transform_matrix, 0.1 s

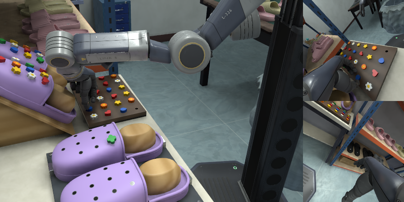R 139 -288 12, 0 0 -100, 100 0 0, 96, tips 15 -12 123, 21 106 124, 4 106 125, -13 107 122, -28 104 102. L 563 128 48, 0 0 -100, 19 98 0, 21, tips 15 -29 125, 24 -65 126, 6 -65 126, -10 -40 66, -22 -39 59. Base. Camera 456 934 523, -8 -86 -51, -100 9 1
right matrix: 0.001 1.000 0.003 0.139 1.000 -0.001 0.001 -0.288 0.001 0.003 -1.000 0.012; gripper: 0.096; thumb: 0.015 -0.012 0.123; index: 0.021 0.106 0.124; middle: 0.004 0.106 0.125; ring: -0.013 0.107 0.122; little: -0.028 0.104 0.102
left matrix: -0.982 0.188 -0.004 0.563 0.188 0.982 0.002 0.128 0.004 0.001 -1.000 0.048; gripper: 0.021; thumb: 0.015 -0.029 0.125; index: 0.024 -0.065 0.126; middle: 0.006 -0.065 0.126; ring: -0.010 -0.040 0.066; little: -0.022 -0.039 0.059
base: 0.000 0.000 0.000

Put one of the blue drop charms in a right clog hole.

right matrix: 0.001 1.000 0.002 0.139 1.000 -0.001 0.001 -0.288 0.001 0.002 -1.000 0.012
left matrix: -0.998 0.067 -0.005 0.563 0.067 0.998 0.001 0.127 0.005 0.001 -1.000 0.040; thumb: 0.015 -0.030 0.124
